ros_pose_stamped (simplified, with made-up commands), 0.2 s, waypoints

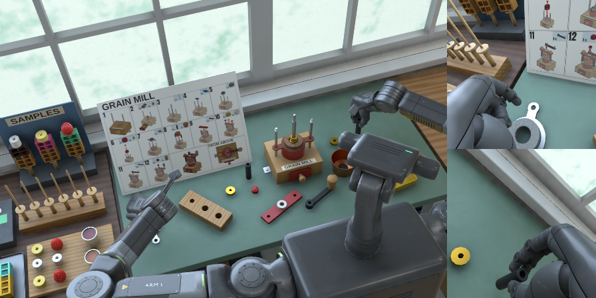R 585 -291 81, 0 -1 -100, 100 9 0, 9, tips 15 33 124, 24 57 126, 6 59 125, -10 42 56, -22 41 51. L 464 396 66, 21 -20 -96, -70 -72 0, 51, tips 15 -2 124, 15 -92 125, 6 -43 74, -10 -41 66, -21 -40 59. Base. Camera -461 348 1387, 63 -12 -77, -27 -96 -7
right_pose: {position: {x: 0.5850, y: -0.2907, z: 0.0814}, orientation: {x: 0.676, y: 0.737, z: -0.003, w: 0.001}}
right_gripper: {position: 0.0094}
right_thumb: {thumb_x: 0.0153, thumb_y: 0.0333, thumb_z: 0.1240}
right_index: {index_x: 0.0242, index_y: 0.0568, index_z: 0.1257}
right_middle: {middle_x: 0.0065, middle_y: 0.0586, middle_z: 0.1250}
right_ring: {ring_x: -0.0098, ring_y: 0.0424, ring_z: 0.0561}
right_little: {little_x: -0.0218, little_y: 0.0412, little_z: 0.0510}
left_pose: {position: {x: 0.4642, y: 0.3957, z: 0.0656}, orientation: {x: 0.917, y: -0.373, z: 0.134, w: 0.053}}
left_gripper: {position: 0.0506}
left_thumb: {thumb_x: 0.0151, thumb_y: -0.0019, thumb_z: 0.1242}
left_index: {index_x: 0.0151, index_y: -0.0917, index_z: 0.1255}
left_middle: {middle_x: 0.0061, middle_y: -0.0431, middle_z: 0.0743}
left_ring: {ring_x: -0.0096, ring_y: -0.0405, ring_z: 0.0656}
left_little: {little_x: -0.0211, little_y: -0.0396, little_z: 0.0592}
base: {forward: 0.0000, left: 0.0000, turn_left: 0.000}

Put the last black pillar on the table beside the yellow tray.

right_pose: {position: {x: 0.5852, y: -0.2912, z: 0.0725}, orientation: {x: 0.677, y: 0.736, z: -0.002, w: 0.002}}
right_gripper: {position: 0.0000}
right_thumb: {thumb_x: 0.0172, thumb_y: 0.0414, thumb_z: 0.1220}
right_index: {index_x: 0.0224, index_y: 0.0508, index_z: 0.1237}
right_middle: {middle_x: 0.0063, middle_y: 0.0552, middle_z: 0.1236}
right_ring: {ring_x: -0.0099, ring_y: 0.0424, ring_z: 0.0561}
right_little: {little_x: -0.0217, little_y: 0.0420, little_z: 0.0510}
left_pose: {position: {x: 0.4596, y: 0.4117, z: 0.0485}, orientation: {x: 0.934, y: -0.324, z: 0.144, w: 0.048}}
left_thumb: {thumb_x: 0.0151, thumb_y: -0.0018, thumb_z: 0.1242}
left_index: {index_x: 0.0152, index_y: -0.0923, index_z: 0.1252}
left_middle: {middle_x: 0.0061, middle_y: -0.0431, middle_z: 0.0742}
left_ring: {ring_x: -0.0097, ring_y: -0.0404, ring_z: 0.0650}
left_little: {little_x: -0.0209, little_y: -0.0396, little_z: 0.0593}
base: {forward: 0.0002, left: -0.0001, turn_left: 0.000}
